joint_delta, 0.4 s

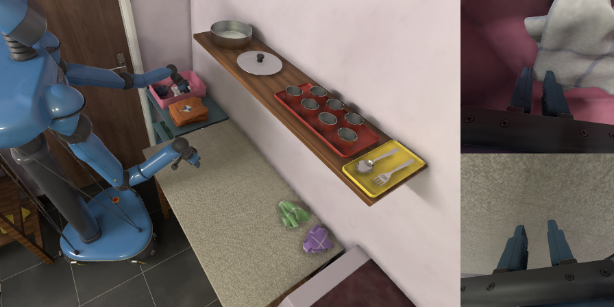R joints 12 8 117 12 -105 -32, 516 -264 61, 35 13 -93, -42 91 -4, 30. L joints 14 51 35 20 -65 -45, 778 323 23, 44 -21 -87, 44 90 1, 18. Torso joints 609. Base. Camera 136 -1064 1147, 40 53 -75, 84 -53 7

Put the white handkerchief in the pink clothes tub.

R499502498499500501500 L504524447509520487491 B500500500
